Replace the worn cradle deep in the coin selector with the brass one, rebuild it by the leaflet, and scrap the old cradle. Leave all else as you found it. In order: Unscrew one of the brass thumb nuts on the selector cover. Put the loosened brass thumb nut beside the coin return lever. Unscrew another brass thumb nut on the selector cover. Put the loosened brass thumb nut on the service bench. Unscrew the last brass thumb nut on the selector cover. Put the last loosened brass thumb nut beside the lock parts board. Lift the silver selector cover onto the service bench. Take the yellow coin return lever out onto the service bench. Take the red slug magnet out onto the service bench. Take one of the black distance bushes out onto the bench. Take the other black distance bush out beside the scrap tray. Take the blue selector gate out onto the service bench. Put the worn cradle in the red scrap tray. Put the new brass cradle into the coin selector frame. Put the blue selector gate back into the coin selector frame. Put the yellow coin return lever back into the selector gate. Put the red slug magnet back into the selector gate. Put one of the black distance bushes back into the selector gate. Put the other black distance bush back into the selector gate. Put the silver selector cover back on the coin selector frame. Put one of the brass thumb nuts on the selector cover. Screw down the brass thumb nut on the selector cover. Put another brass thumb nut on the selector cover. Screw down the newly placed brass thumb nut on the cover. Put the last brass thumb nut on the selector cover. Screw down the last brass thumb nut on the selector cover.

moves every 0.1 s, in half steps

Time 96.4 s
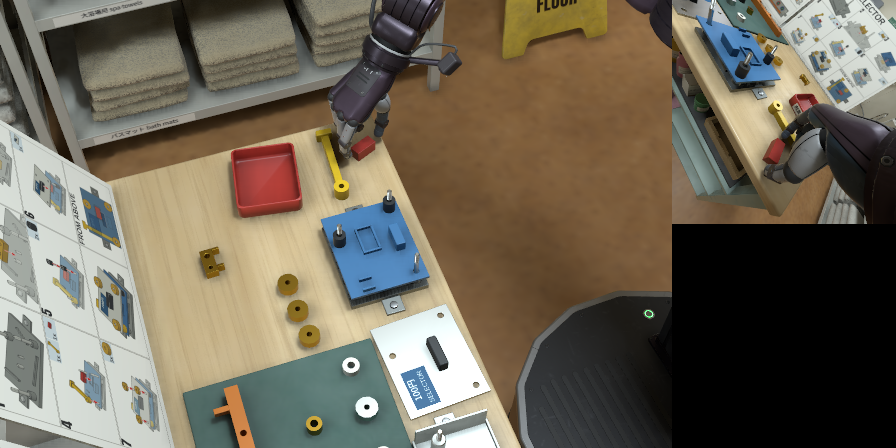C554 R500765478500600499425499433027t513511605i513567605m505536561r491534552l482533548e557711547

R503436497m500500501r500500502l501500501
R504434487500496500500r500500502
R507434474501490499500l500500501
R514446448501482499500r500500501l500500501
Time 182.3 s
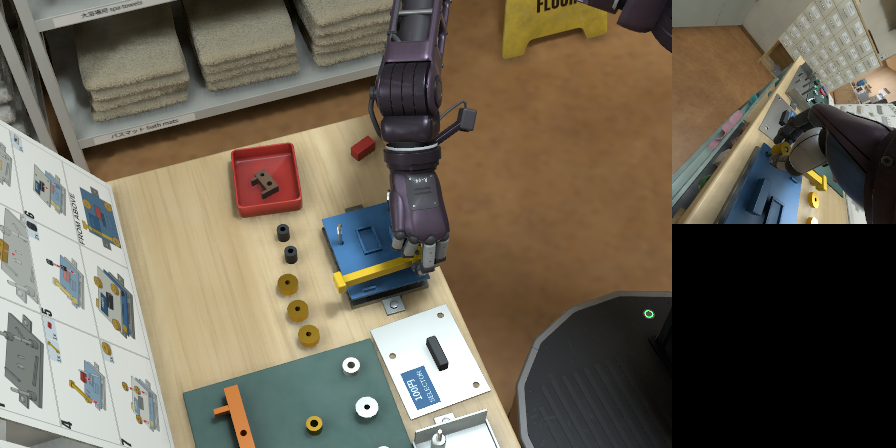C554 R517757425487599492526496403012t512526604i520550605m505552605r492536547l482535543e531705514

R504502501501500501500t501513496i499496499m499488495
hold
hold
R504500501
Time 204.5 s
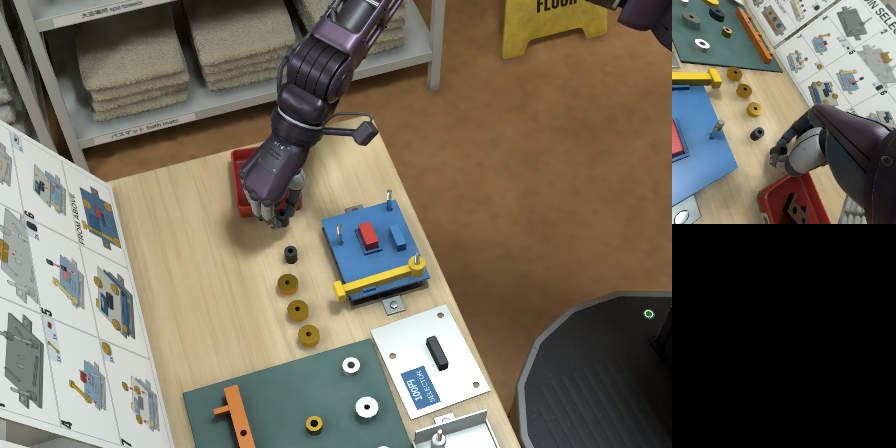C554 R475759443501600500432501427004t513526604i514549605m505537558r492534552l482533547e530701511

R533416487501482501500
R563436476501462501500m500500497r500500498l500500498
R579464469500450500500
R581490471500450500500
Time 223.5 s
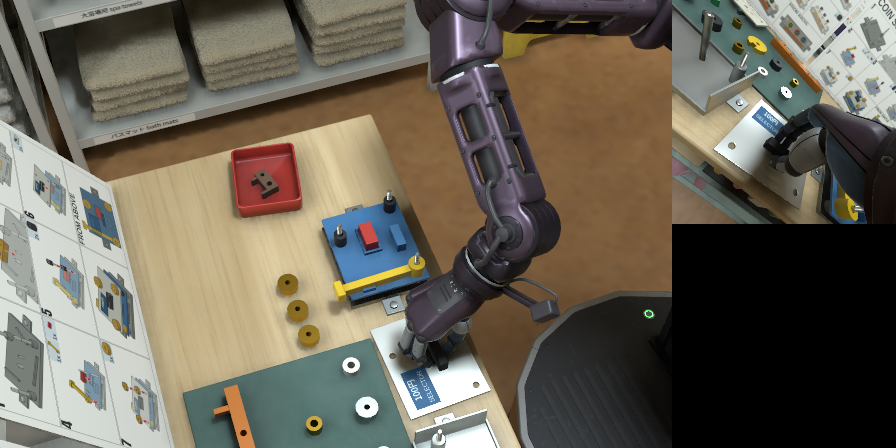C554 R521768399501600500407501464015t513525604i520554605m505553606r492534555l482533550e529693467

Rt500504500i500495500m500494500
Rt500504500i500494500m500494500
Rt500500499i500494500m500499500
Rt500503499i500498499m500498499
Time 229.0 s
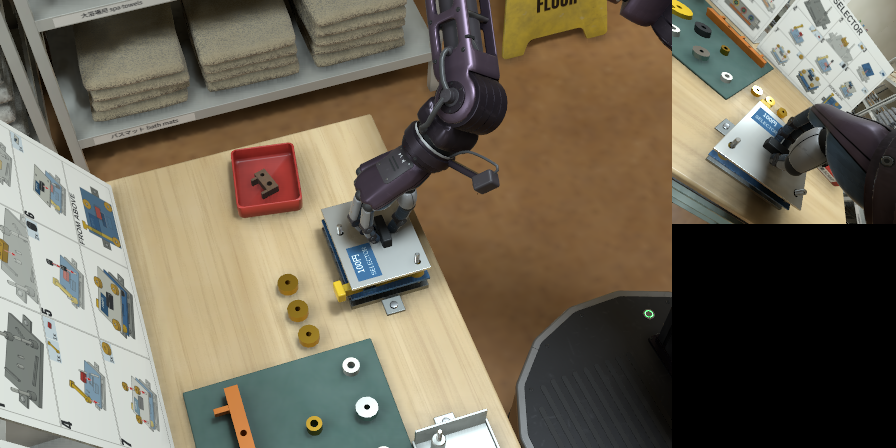C554 R506757435494600497405494468014t513526604i520552606m506552606r492534548l482534543e532690507

Rt500492500m500508500r500500503l500499503
Rt500492500i500505500m500505500r500500505
Rr500500504l500499505
R501486499r500500503
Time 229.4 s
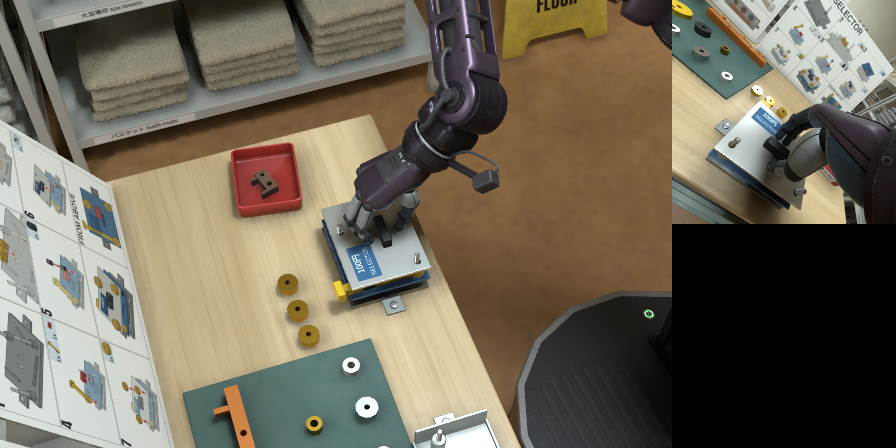C554 R506757435495600498405494468028t513518604i520559605m506559606r492534553l482533548e532690508

R501462499t500497501
R483450492501498499500t500502501r500500502
R449456478503494497500
R417472463503492497500t500504500m500499500
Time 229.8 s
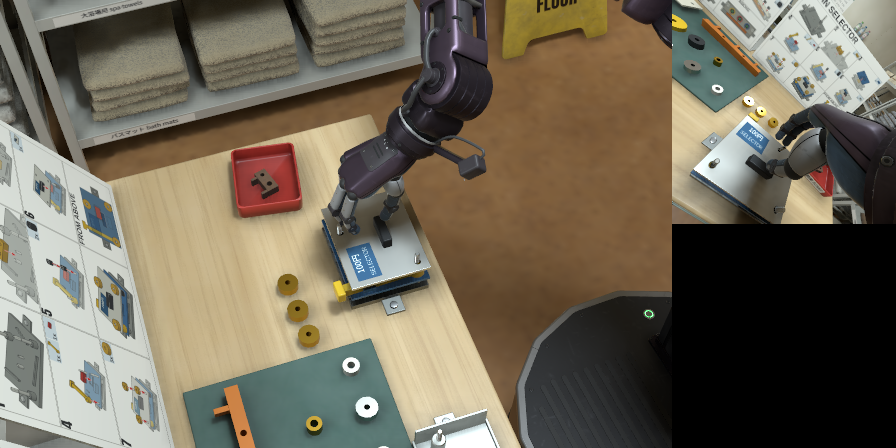C554 R500748433496600498406496466027t513519605i520559605m506559606r492534555l482533550e533687507

R399488457501492496500e483504450
R397508458503492494500e479514440
R405526462501492496500e476530440
R429548471501494499500e476542449
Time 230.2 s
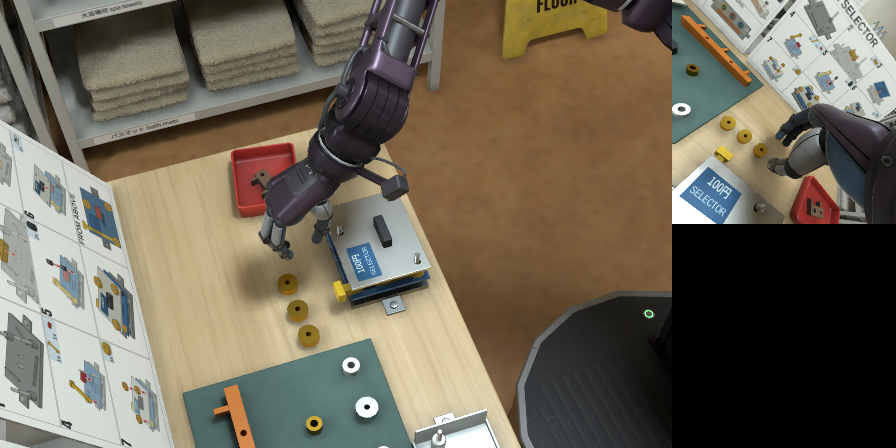C554 R480751425500600500408500461025t513521605i520559605m506558606r492534555l482533550e529690496

R461566483500496500500e481544467
R487566494
R499546499
R503524500
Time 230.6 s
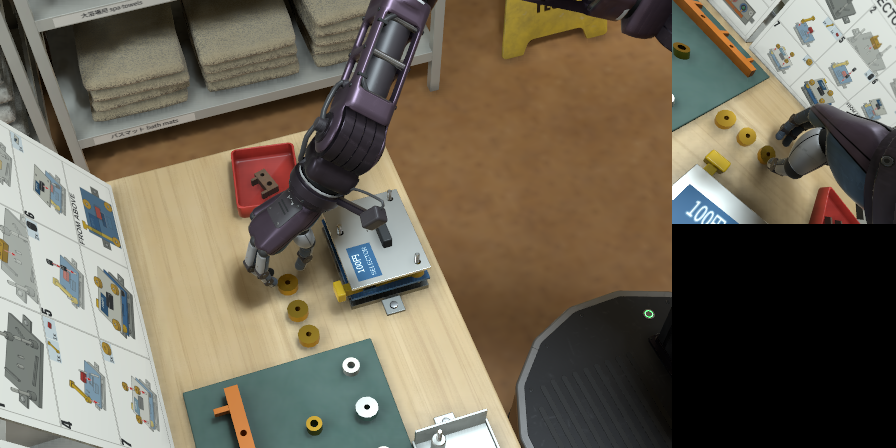C554 R476762424501600500409500460025t513521605i520559605m506558606r492534555l482533550e527697491

R503510497
hold
hold
R503498500
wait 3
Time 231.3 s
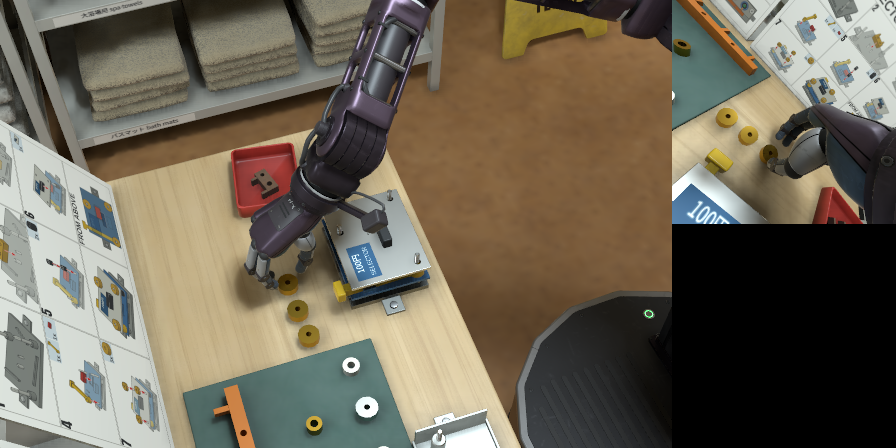C554 R476763424500600500409500460025t513521605i520559605m506558606r492534555l482533550e526698491

R503516497t500493500i499506500m500507500
R503530497
R503532500
R503520500
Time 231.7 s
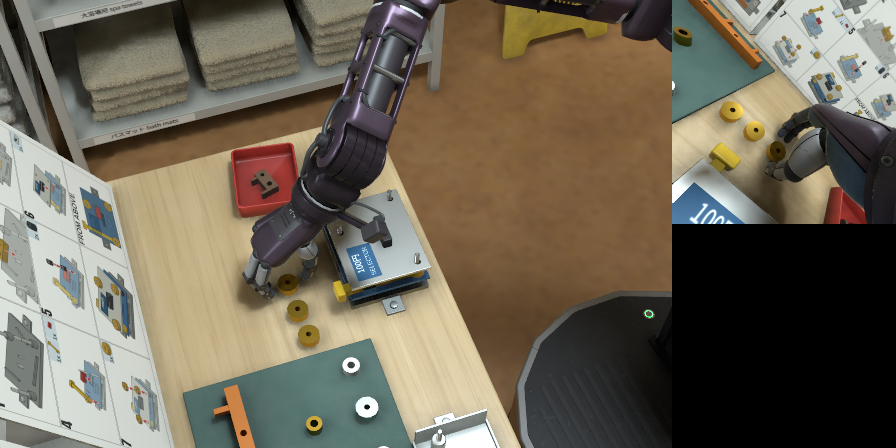C554 R477768424500600500409500460038t513514605i519564605m506564606r492534555l482533550e526700491

R503510500
hold
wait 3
Rt500506500i500495500m500494500
hold
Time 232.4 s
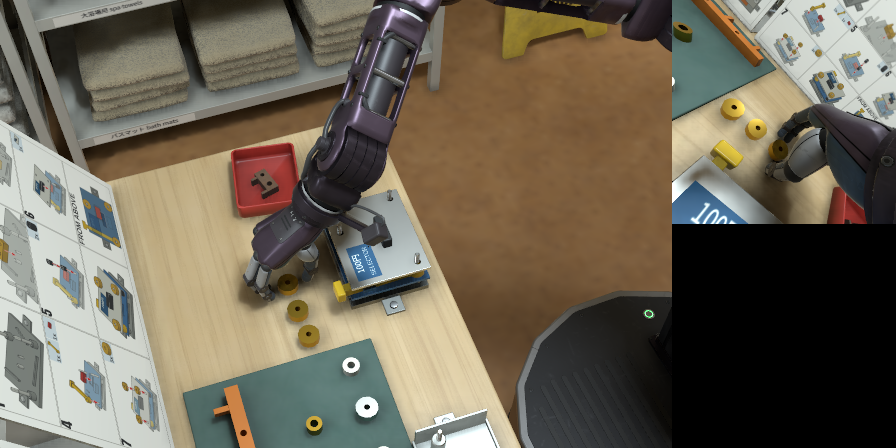C554 R477769424500600500409500460036t513515605i519564605m506563606r492534555l482533550e526701491

Rt500506500i500495500m500494500
Rt500505500i500495500m500494500
Rt500505500i500495500m500494500
Rt500505500i500495500m500494500
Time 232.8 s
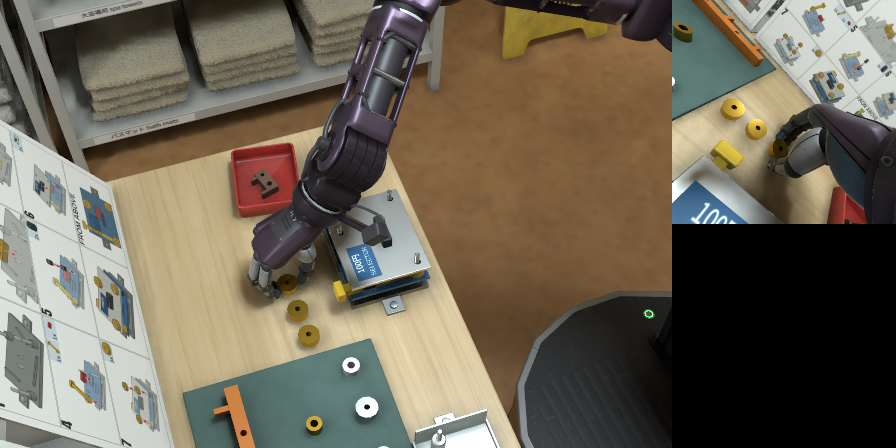C554 R477769424500600500409500460022t513522605i519557606m506555606r492534555l482533550e526701491

Rt500500499i500494500m500498500
Rt500504499i500498500m499497499
Rt501512497i500496498m499494497r500500499l501500499
Rt502519495i499494497m499492496r500500497l501500498
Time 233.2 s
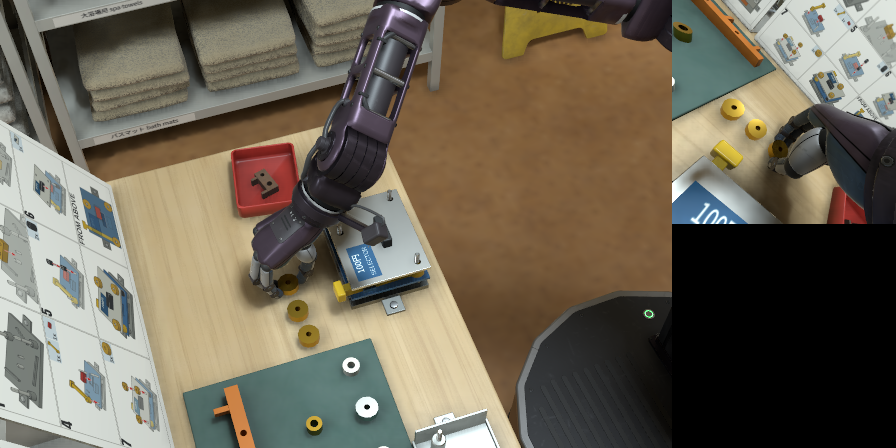C554 R477769424500600500409500460019t513522605i520555606m505553606r492534555l482533549e526701491

R501484499t501514496i499495498m500494497
R501456499i499493498l501500498
R504428501m500494498r500500498l500500498e510458509
R509412505m500493498r500500498
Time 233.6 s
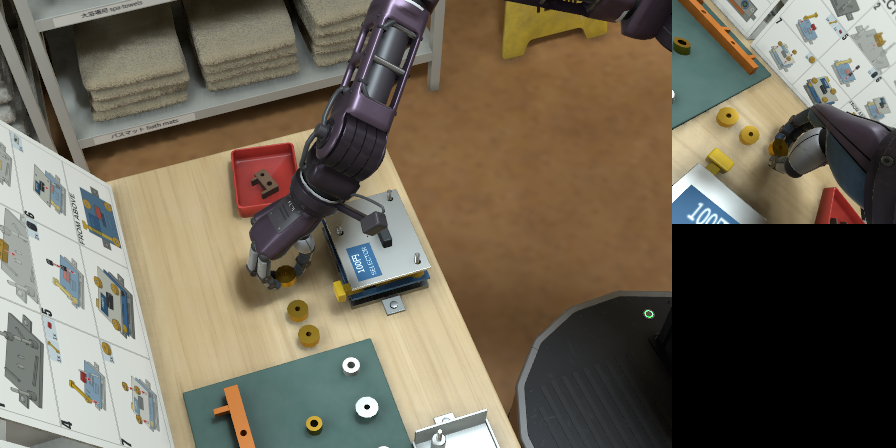C554 R477761424500600500409500459018t513524604i520555605m505553605r492534552l483533547e526697492

R525418517501504501500
R547432535500510500500r500500498l500501498
R569456552500512500500t501514496r500500498
R581478563501514499500t501516496i499492498m500492497r500501498e529472569
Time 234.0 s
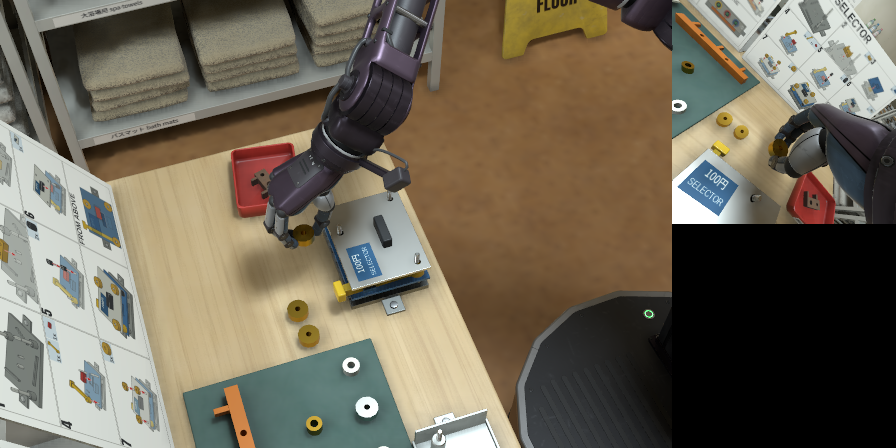C554 R484748430500600499407499464018t513524604i520555605m505553606r492534549l482534545e531689500

R588494569501516499500t501517495i499491498m499491496r500501498l500501498e532478572
R591498569501516499500t501518494
R587502565501516499500i498491497r500501499
R575508557501514499500
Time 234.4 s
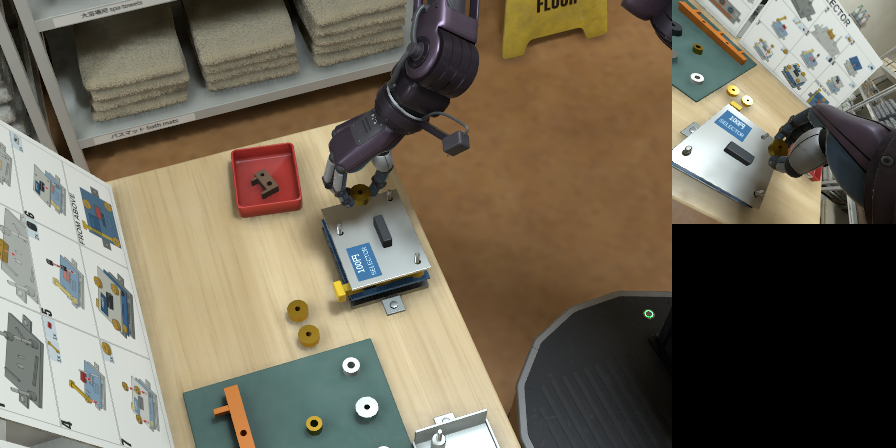C554 R501747443500600500403499474017t513524604i520555605m505553605r492535548l482535543e537686514

R553514540501510499500
R529518521
R512518505
hold
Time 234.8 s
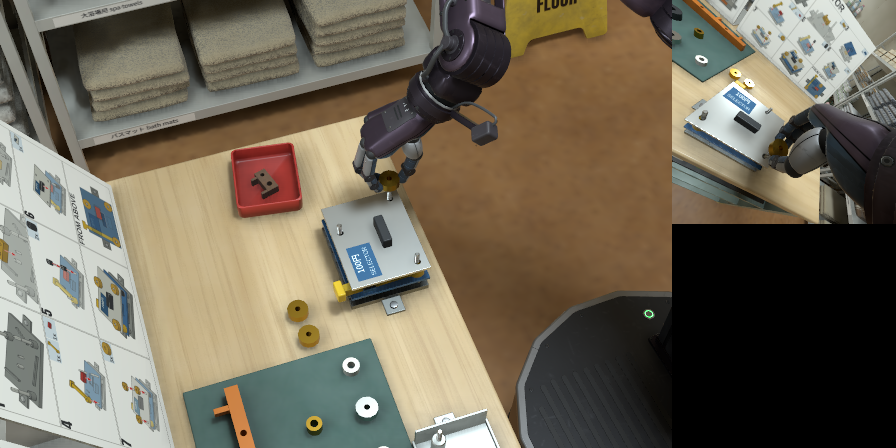C554 R508750449500600500402500478017t513524604i519555605m505553605r492535547l482535543e539688519

hold
hold
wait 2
R503502500
R503504500
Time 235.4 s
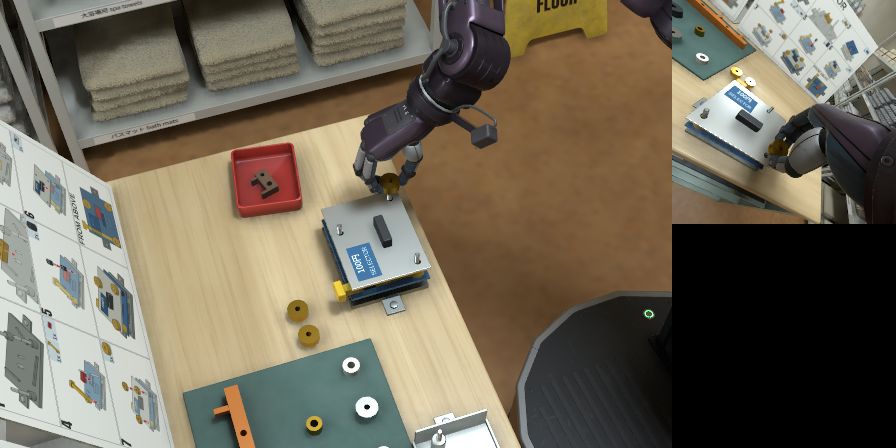C554 R509751449500600500402500478017t513524604i519555605m505553605r492535547l482535543e538689519

R503508500
R501510499e499500499
R501510499e499500499
R501508499e499502499
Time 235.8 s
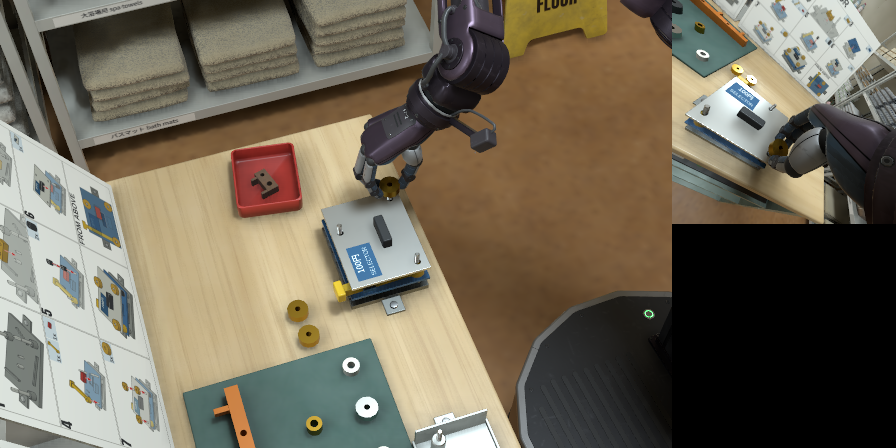C554 R509753449500600500402500478017t513524604i519555605m505553605r492535547l482535543e538689519

R503510500e499506499
R503510500
R501510499
R503508497
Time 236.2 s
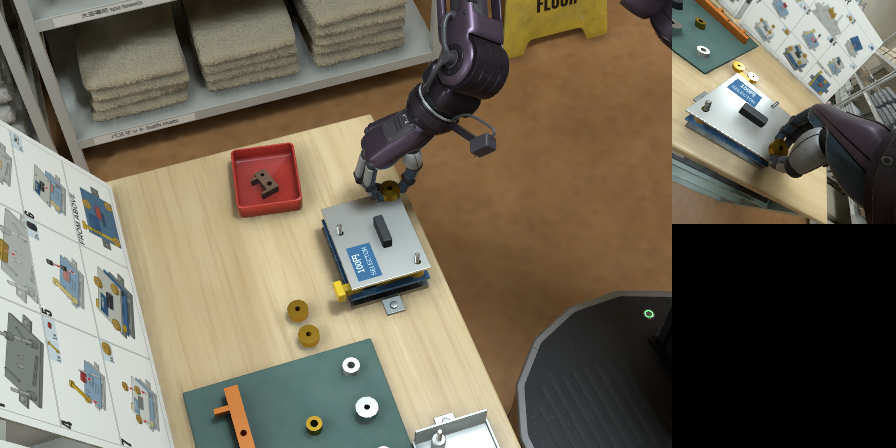C554 R509755449500600500402500478017t513524604i519555605m505553605r492535547l482535543e538690519

R503506497t500517495i499490497r499501499
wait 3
Rt500509498i499495499m500496499
Rt500499500i500499500m500499500
R503500500t500498500i500502500m500502500
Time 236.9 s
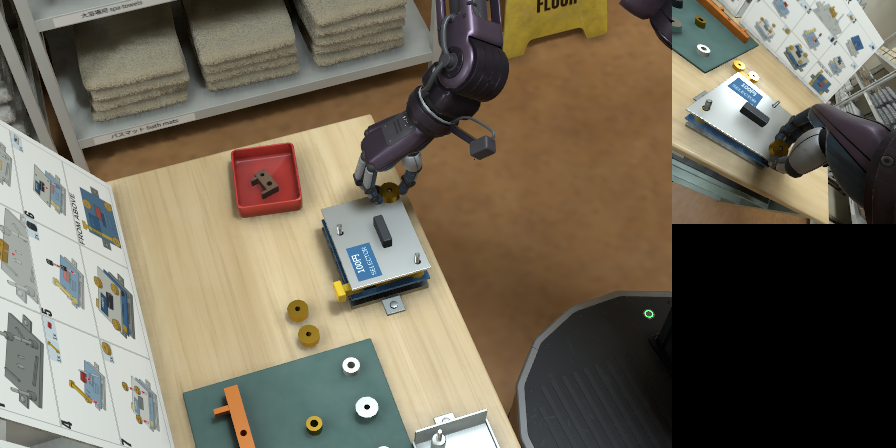C554 R509756449500600500402500478019t512523605i520556606m504554606r491536547l482535543e537690518

Rt500496500i500504500m500504500
Rt500490500i500510500m500512500r500500501l500500501
Rt500491500i500510500m500512499r500498505l501498502
Rt501494500i500505500m501507499r500499504l501498504
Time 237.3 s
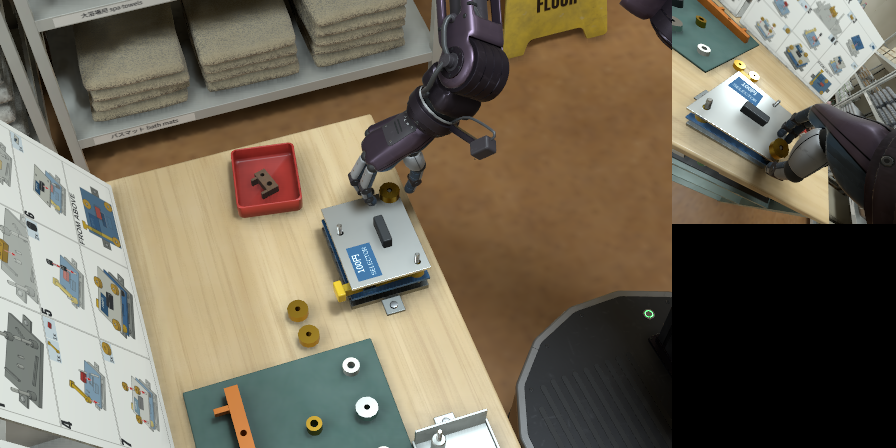C554 R509756449500600500402500478039t512514605i520566606m504565605r491535550l482534544e537690519

Rr501498504l500499503
Rr500499504l500500502
Rm500499500r500500504l500501503
R492500503t500501500
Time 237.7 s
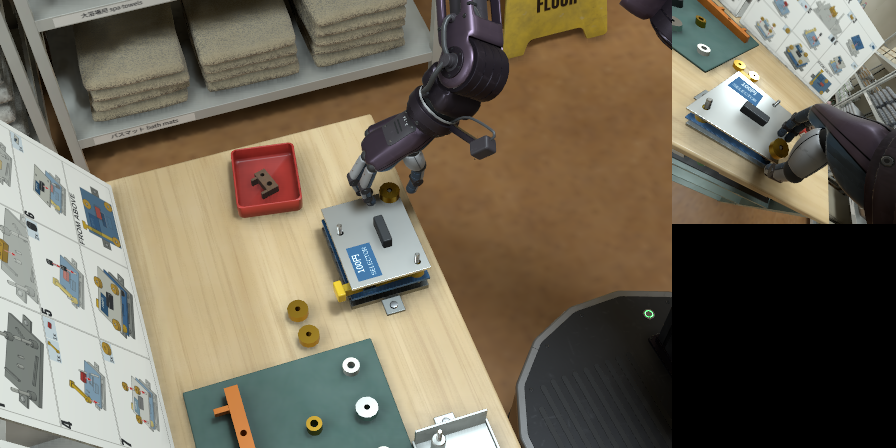C554 R509756449500600500402500478040t513513605i520565606m505565605r491534554l482534548e537690519

R476502511499500501500l500500501
R468502511r500500501l500500501
R472500501
R487498485
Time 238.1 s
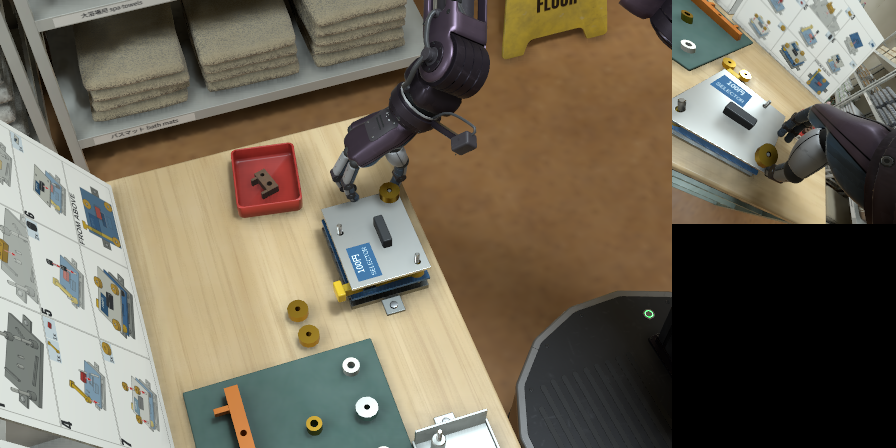C554 R503757451500600500402500478041t511511605i520565606m505565605r491534556l482534549e538692520

R502498477l501499501
R507500474
R504500471t507505500
R496498469t510507500
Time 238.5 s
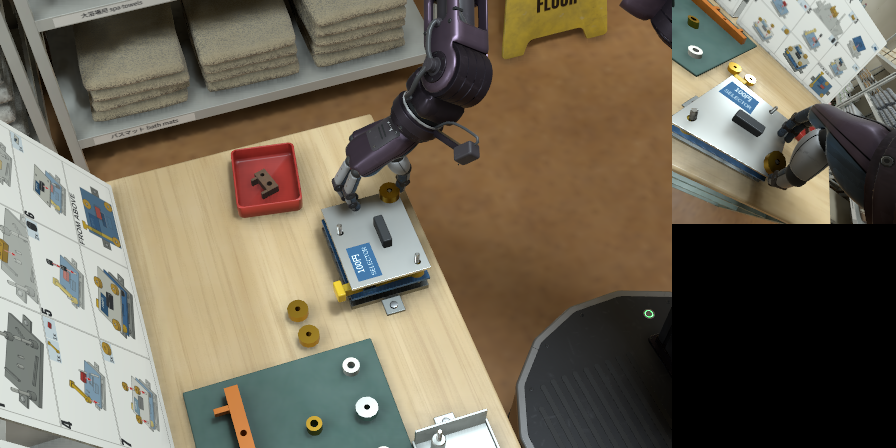C554 R504757447500600500402500478047t505505604i520565606m505565605r491534556l482533550e536691516

R487498472t511510500
R478498480t511515500e493496480
R473500494t505517499e498496493
R475500507t501513499e502502504
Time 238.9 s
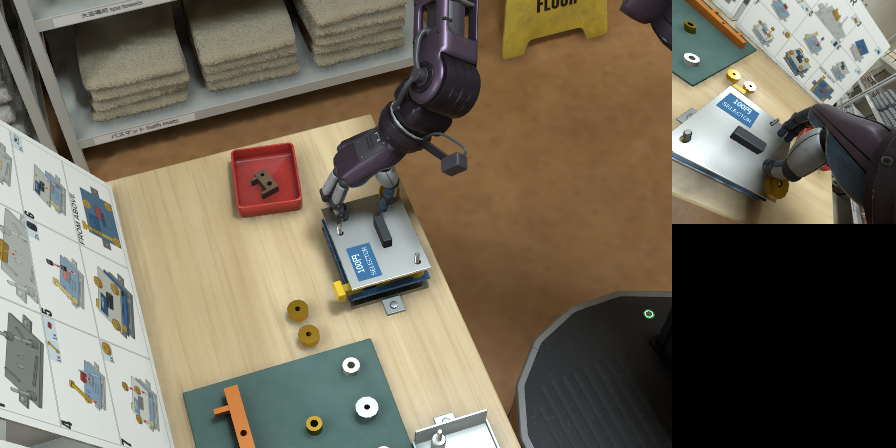C554 R500757444500600500402500478034t518518604i520565606m505565605r491534556l482533550e534690513

R484498515t497501500e504512517
R491498519t495495501e505516524
R500500521t495493501e507518528
R508500521e508516526
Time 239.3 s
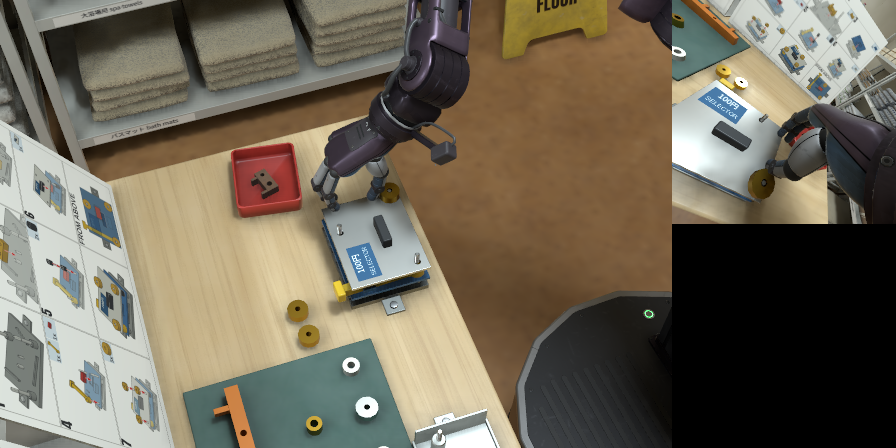C554 R498756448500600499402500478034t514518604i520565606m505565605r491534556l482533550e535693517

R516500518501500501500t498494500
R525500512t498493500
R529500504t498491500
R528500493t500489501
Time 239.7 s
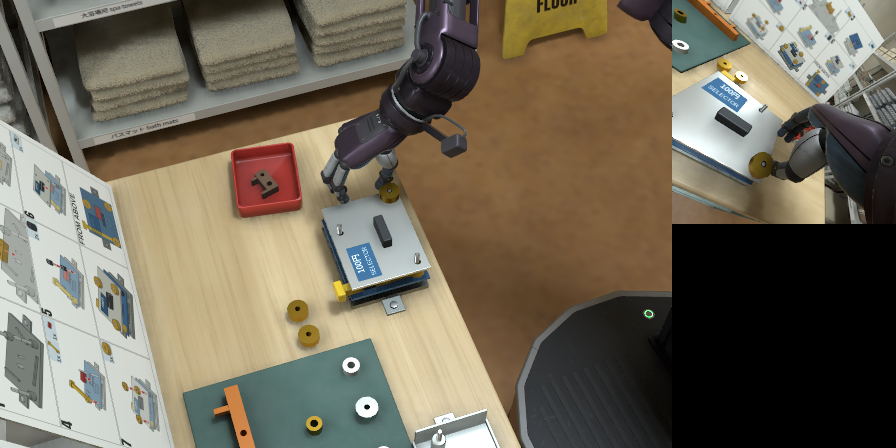C554 R501757451499600500402499479035t509517604i520565606m505565605r491534556l482533550e537694520

R525498482t502490501
R519498474t505492501
R508498470t508496501
R497498470t510501501
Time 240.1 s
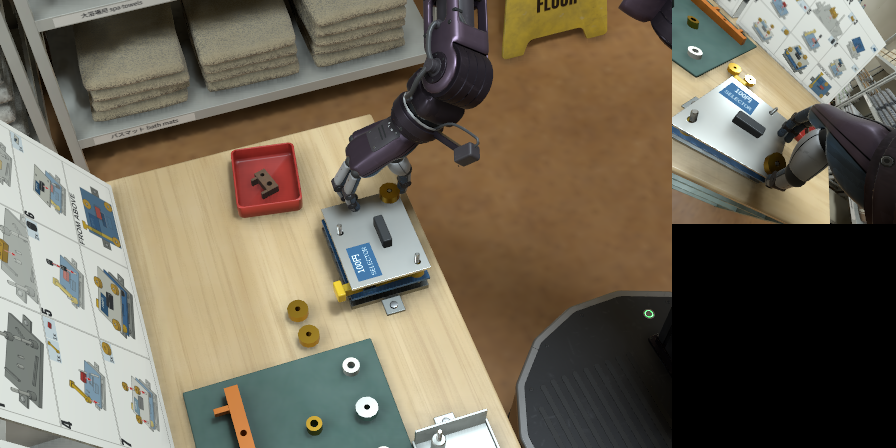C554 R504756447499600500402499478050t508503604i520565606m505565605r491534556l482533550e535694517

R487500475t510506501
R479500484t508510500
R476500494t504513500
R476498505t500511499
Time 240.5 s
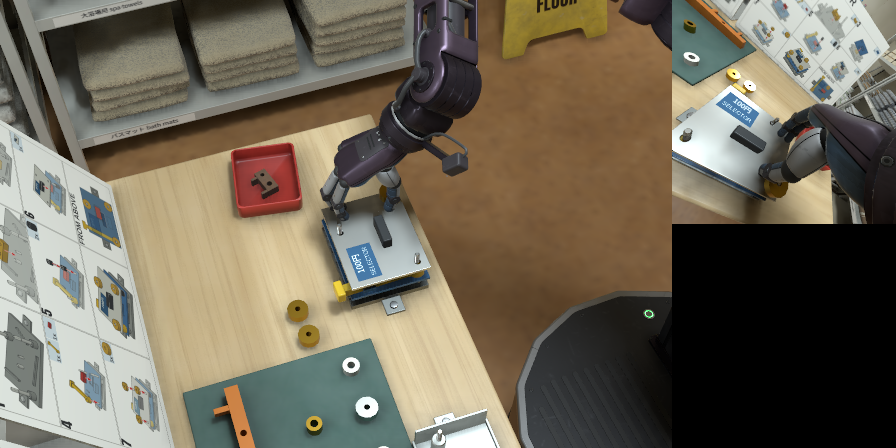C554 R500757444499600500402500478041t519511605i520565606m505565605r491534556l482533550e534694514

R482498514t497508499
R490500520t496505499
R498500523t495502500e511500521
R508498521t495499500e512498522
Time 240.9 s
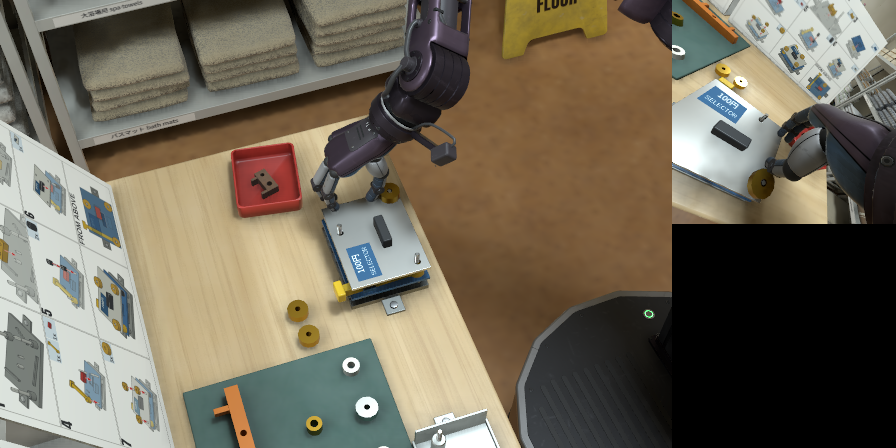C554 R498757448499600500402499479033t515519604i520565606m505565605r491534556l482533550e535694517

R516498518t495497501e511500521
R523500510t497495501e508502515
R526500502t498494501e505500510
R528500493500500500500t500492501e500498500
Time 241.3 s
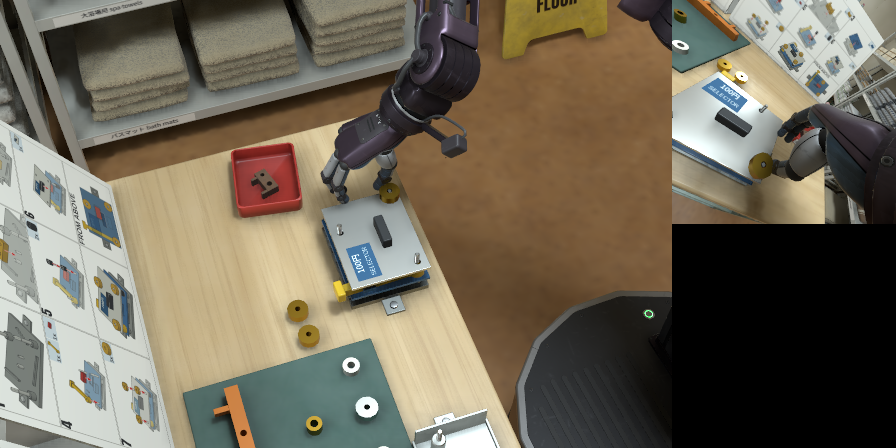C554 R501757450499600500402499478033t509520604i520565606m505565605r491534556l482533550e537694520

R526500483t502490501
R519500474t505490501
R510498468t508492501
R498498469t512497501
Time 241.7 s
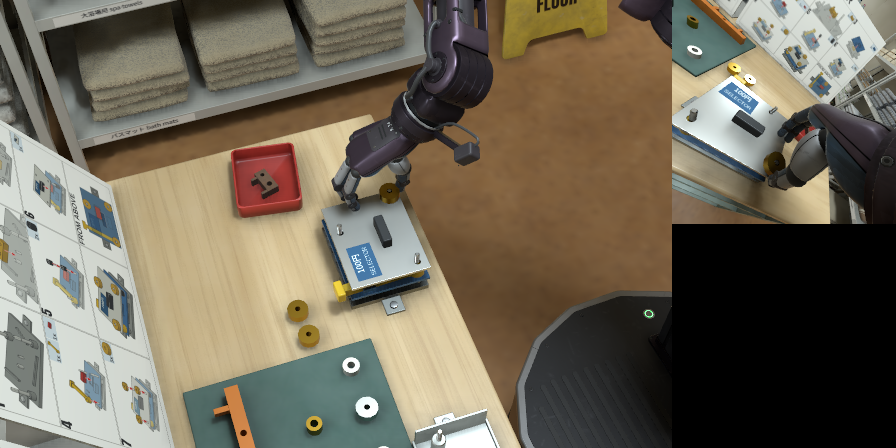C554 R504757447499600500402499478048t506504604i520565606m505565605r491534556l482533550e535693517

R486498474t513504501
R478498483t510509500
R474500493t505512500
R478500504t501511500
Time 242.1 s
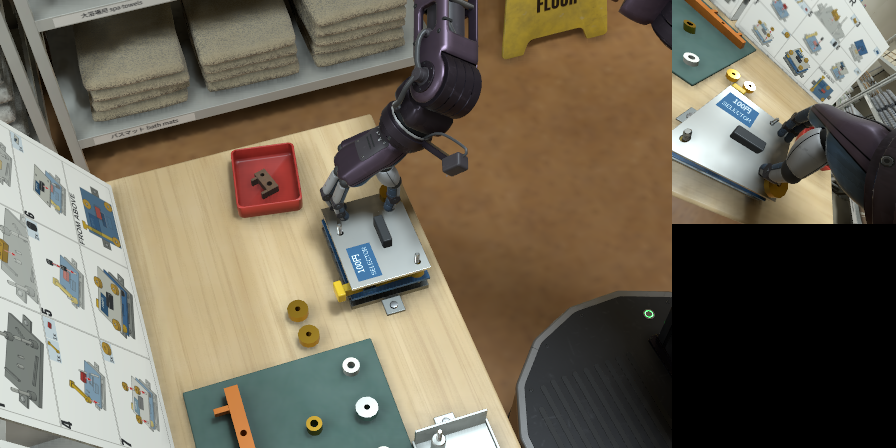C554 R500757444499600500402499478043t519509604i520565606m505565605r491534556l482533550e534693514

R482498514t498508500
R490498520t497505500
R498500523t495502500
R508500521t495500500
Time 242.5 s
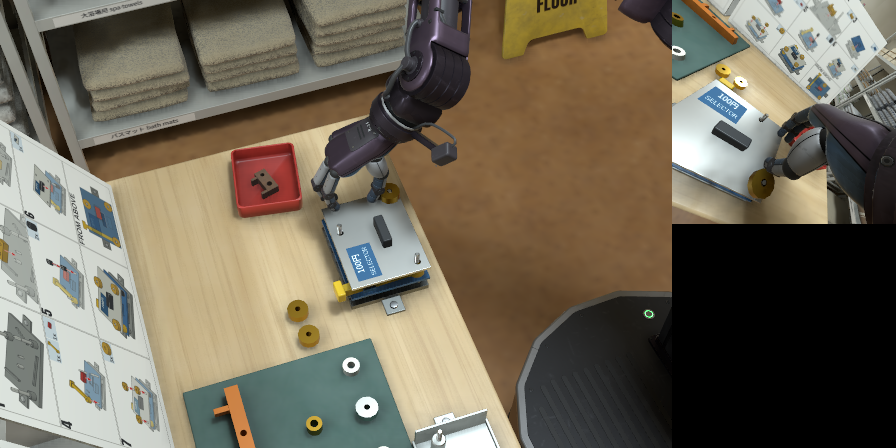C554 R498757448499600500402499479033t517520604i520565606m505565605r491534556l482533550e535694517

R516498518t495498500
R522498512t495495500
R527500503t496492500e506494508
R528500493t498490500
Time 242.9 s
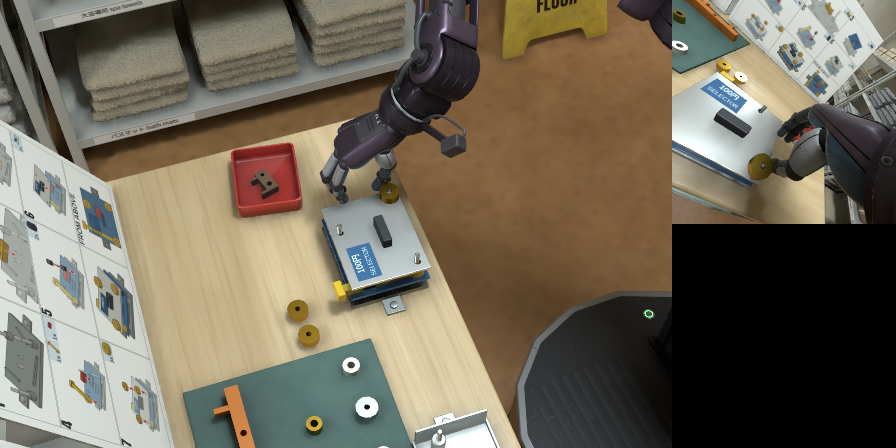C554 R500756450499600500402499479031t510522603i520565606m505565605r491534556l482533550e537695520

R526500483t500489501
R520500481t503489501
Rt507491501
R507498490t511495501
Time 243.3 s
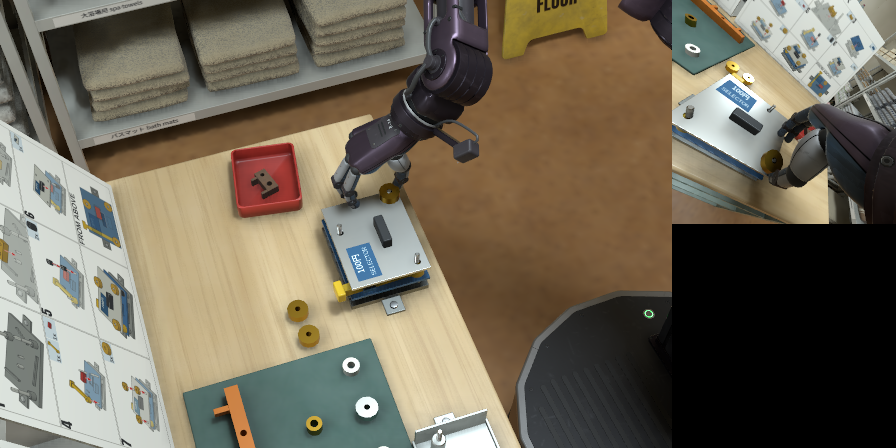C554 R504757448499600500402499478045t506507604i520565606m505565605r491534556l482533550e536694518

Rt512500501
Rt510504501
Rt508506501
Rt506509500
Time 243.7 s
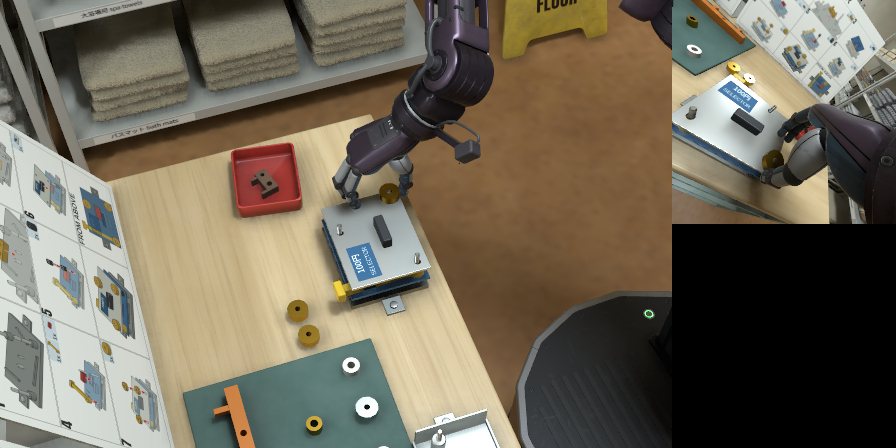C554 R504757448499600500402499478047t514505605i520565606m505565605r491534556l482533550e536694518

Rt505510500
Rt504511500
R498500493t503512500
R496500483t502513499
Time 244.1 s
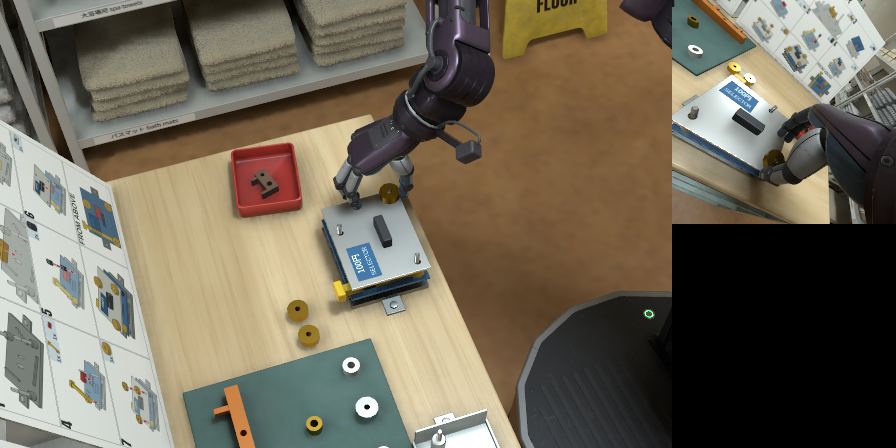C554 R504757448499600500402499478046t516507605i520565606m505565605r491534556l482533550e536694518

R492498476t501514499
R485498475t500515499
R478500483t498515499
R476500494t496512499
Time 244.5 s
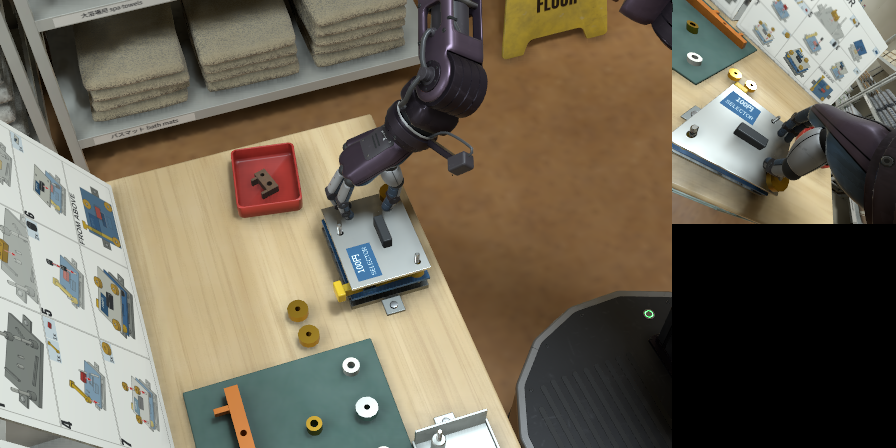C554 R501757444499600500402499479032t517520604i520565606m505565605r491534556l482533550e534693514

R479500502t495506499
R483498509t497496500
R488498516t498492501
R495498520t499492501
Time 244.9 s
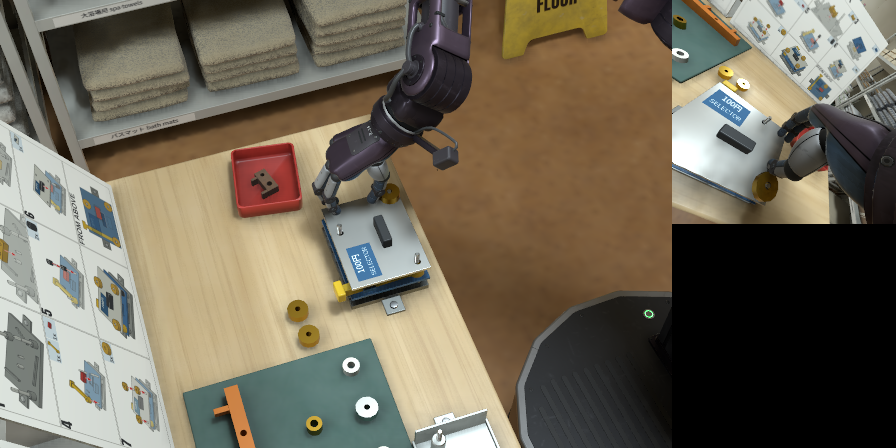C554 R498757447499600500402499479034t513518604i520565606m505565605r491534556l482533550e534694516

R505498521t500495500
R515500519t499495500
R520500513t499494500
R526500504e506494508
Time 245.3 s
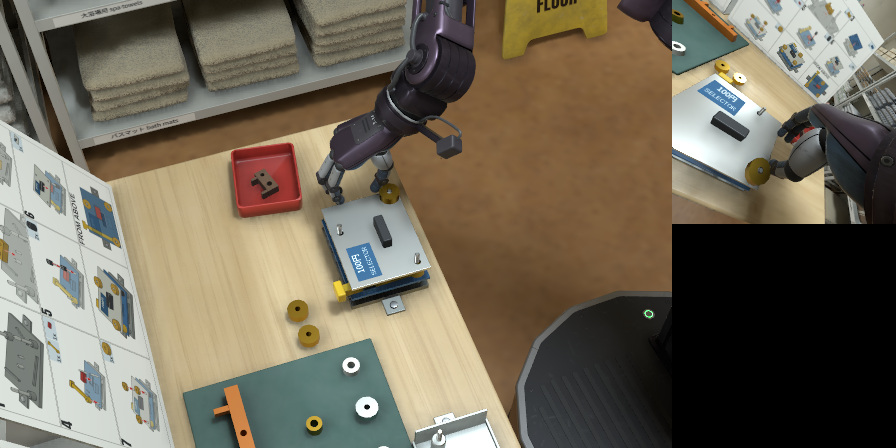C554 R499756450499600500402499479033t511519604i520565606m505565605r491534556l482533550e536695520

R528500496t501491501
R528500484t502490501
R522500476t505490501
R513498471t508492501
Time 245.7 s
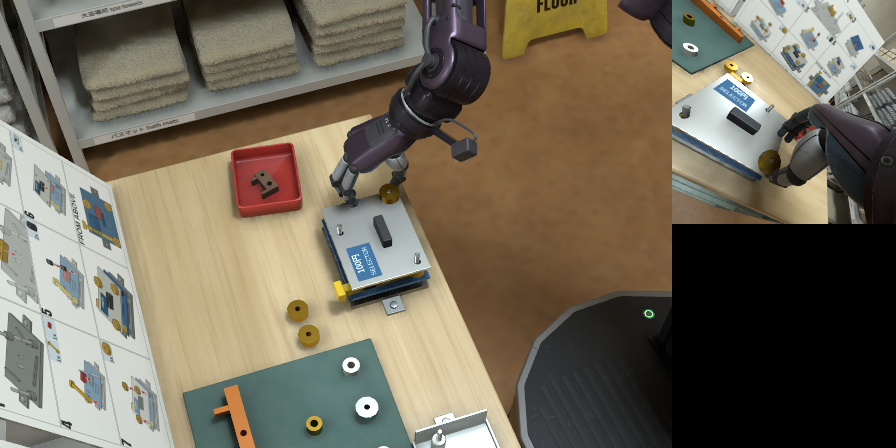C554 R504757448499600500402499478045t505507604i520565606m505565605r491534556l482533550e536694518

R501498469t511498501
R489498474t511504501
R482500481t508509500
R477500493t504511500
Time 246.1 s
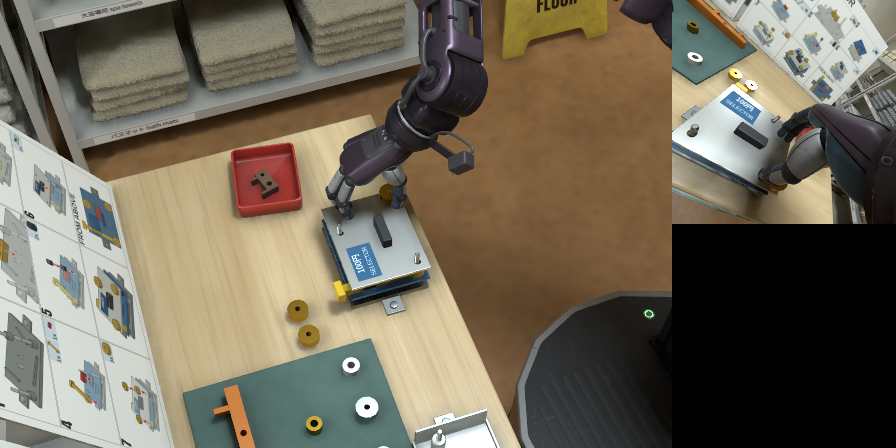C554 R501757444499600500402499478045t518507605i520565606m505565605r491534556l482533550e534693514

R477500501t500509500
R481498512t498508500
R487500518t496505500
R495500523t495503500
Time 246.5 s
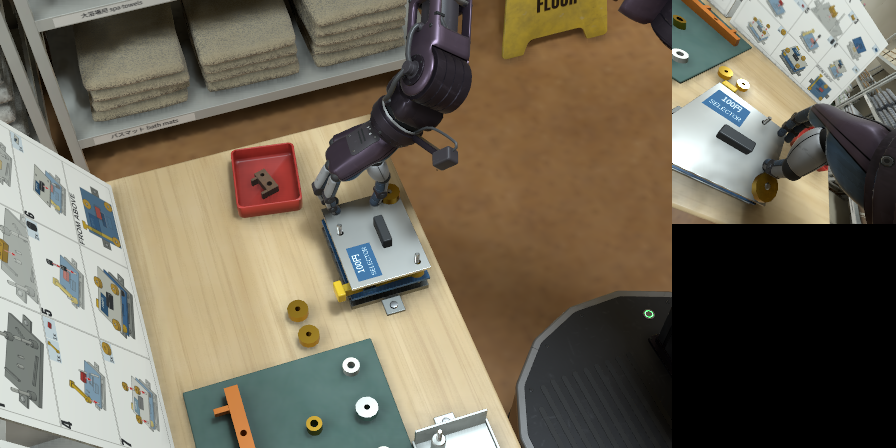C554 R498757447499600500402499479036t517517605i520565606m505565605r491534556l482533550e534694515

R505500521t495500500
R515498519t495498500
R520498513t496496500
R526500504t498495500e508494510
